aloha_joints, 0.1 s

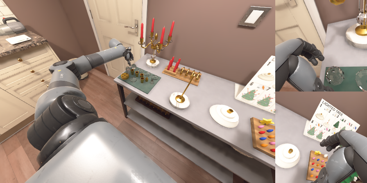R joints 82 100 -52 116 -93 84 -126, 491 -257 328, 1 1 -100, 97 -26 0, 96, tips 17 -13 122, 29 106 123, 6 107 125, -18 107 121. L joints 27 77 -29 81 68 -46 45, 650 542 85, 16 -24 -96, -87 -49 -2, 64, tips 17 -7 123, 27 -87 125, 6 -87 125, -13 -40 67. Torso joints 569. Base. Head 38 50. Camera 111 47 540, 51 39 -77, 61 -79 0
[0.467, 1.343, -0.503, 1.413, 1.186, -0.803, 0.787, 0.67, 0.017, -0.007, 0.123, 0.027, -0.087, 0.125, 0.006, -0.087, 0.125, -0.013, -0.040, 0.067, 1.426, 1.745, -0.907, 2.020, -1.617, 1.466, -2.206, 1.00, 0.017, -0.013, 0.122, 0.029, 0.106, 0.123, 0.006, 0.107, 0.125, -0.018, 0.107, 0.121, 0.569, 0.000, 0.000, 0.000, 0.659, 0.873]

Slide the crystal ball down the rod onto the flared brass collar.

[0.476, 1.331, -0.509, 1.404, 1.185, -0.802, 0.775, 0.66, 0.017, -0.008, 0.124, 0.027, -0.087, 0.125, 0.006, -0.087, 0.125, -0.013, -0.040, 0.067, 1.426, 1.744, -0.907, 2.019, -1.618, 1.466, -2.207, 1.00, 0.017, -0.013, 0.122, 0.029, 0.106, 0.124, 0.006, 0.107, 0.125, -0.018, 0.107, 0.121, 0.569, 0.000, 0.000, 0.000, 0.659, 0.873]
